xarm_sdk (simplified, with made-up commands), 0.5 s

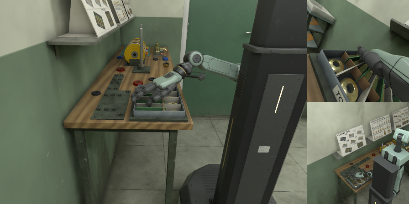R -76 442 4, -13 24 -96, -48 83 27, 12, tips 69 124 88, 27 127 148, 6 184 122, -22 173 116. Base. Camera -880 478 407, 90 -1 -43, 0 -100 2
arm.set_servo_cartesian([-76.4, 441.8, 4.5, 164.1, 0.1, -150.0])
arm.set_gripper_position(91)
arm.move_thumb(69.1, 124.0, 87.9)
arm.move_index(27.0, 127.0, 148.4)
arm.move_middle(5.9, 184.0, 121.6)
arm.move_ring(-22.2, 173.1, 116.3)
base.move(0.0, 0.0, 0.0)

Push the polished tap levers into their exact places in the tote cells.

arm.set_servo_cartesian([-74.7, 432.6, -2.4, 165.2, 0.2, -150.0])
arm.set_gripper_position(71)
arm.move_thumb(69.2, 123.8, 87.8)
arm.move_index(28.2, 122.2, 150.3)
